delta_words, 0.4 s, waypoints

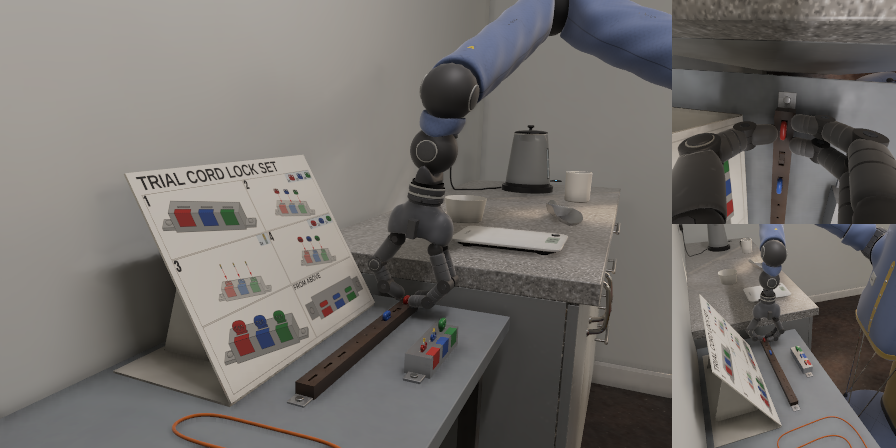R 127 312 953, -12 99 6, 88 14 -45, 14, tips 0 -19 159, 15 17 160, -15 17 160. Camera 334, 0 18 98, 100 -1 0

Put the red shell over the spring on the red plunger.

R down 1 close 9t500504500i500495500m500495500
